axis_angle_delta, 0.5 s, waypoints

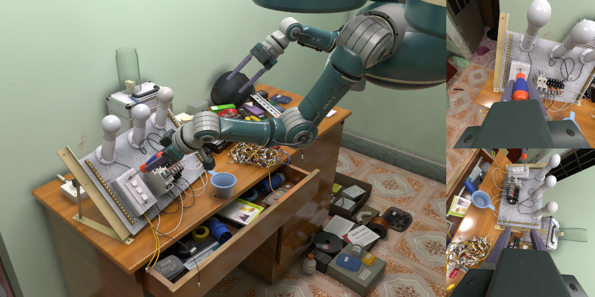R 439 96 431, 43 57 -69, 75 19 63, 42. L 411 468 330, 73 13 -67, 37 -90 23, 25. Camera -317 1025 909, 56 -65 -51, -75 -66 0

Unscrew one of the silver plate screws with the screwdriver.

right position: 0.1 0.0 0.0
left position: -0.4 -0.1 0.4; rotation: 0.74 0.15 -0.66 37.7; gripper: 0.0
